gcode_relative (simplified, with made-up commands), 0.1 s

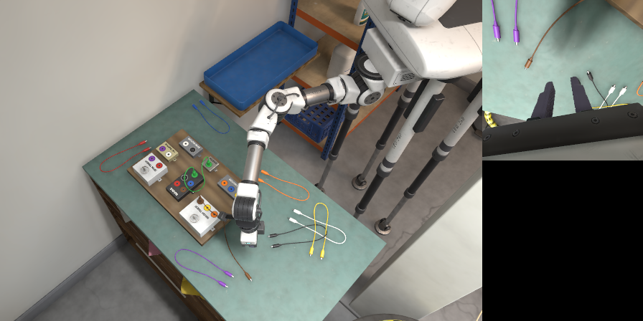R 759 351 128, -14 6 -99, -37 -93 0, 28. Base. Camera 965 807 1385, -17 -51 -84, -96 29 2

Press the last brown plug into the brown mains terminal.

G91 G1 X4.8 Y14.0 Z-9.8 A1.2 B1.9 C-7.4 S27.7
